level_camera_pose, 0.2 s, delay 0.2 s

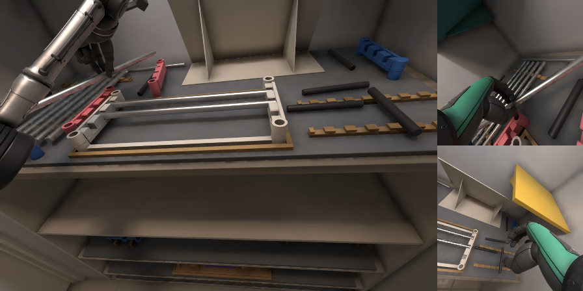R 145 -90 301, 0 100 0, 36 0 93, 27, tips 15 26 124, 24 68 125, 6 68 125, -10 40 67, -21 39 59. L -339 165 547, -24 96 11, 82 27 -50, 11, tips 15 -35 124, 24 -60 125, 6 -61 125, -10 -42 56, -22 -42 51. Base. Head 22 23. Camera 263, -9 66 75, 99 13 0
R536478325500600500536500593027t500500500i500500500m500500500r500500500l500500500 L415541387476596511582527450011t500500500i500500500m500500500r500500500l500500500 B500500500 E500500

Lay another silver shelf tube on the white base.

R536478325500600500536500593026r500500499l500500499 L422538383485598513565520427000t501488496i499506498m499505497l501501501
